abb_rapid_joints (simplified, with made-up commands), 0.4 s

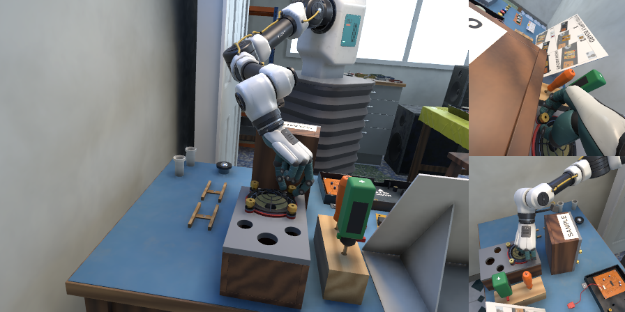R joints 8 61 73 86 -63 -47, 421 -573 137, -1 0 -100, 90 44 0, 16, tips 11 33 123, 25 64 125, 7 65 126, -10 41 57, -22 41 52. Torso joints 440. Base. Camera 879 -1057 456, -76 54 -36, 55 83 7
MoveAbsJ [8.2,61.2,73.1,86.1,-62.8,-47.2], v10, fine, tool0;
g_MoveTo 16.5;
Set_thumb [10.7,32.7,122.9];
Set_index [25.4,63.7,125.1];
Set_middle [6.5,64.6,125.6];
Set_ring [-10.0,41.3,57.1];
Set_little [-22.4,40.9,51.8];
Set_torso [439.7];
Set_base [0.0,0.0,0.0];

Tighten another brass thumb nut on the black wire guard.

MoveAbsJ [29.2,53.1,52.3,80.5,-85.8,-78.4], v300, fine, tool0;
g_MoveTo 17.3;
Set_thumb [13.9,30.6,124.0];
Set_index [24.3,63.5,125.0];
Set_middle [6.5,63.6,125.7];
Set_ring [-10.0,40.2,62.8];
Set_little [-21.6,39.8,56.8];
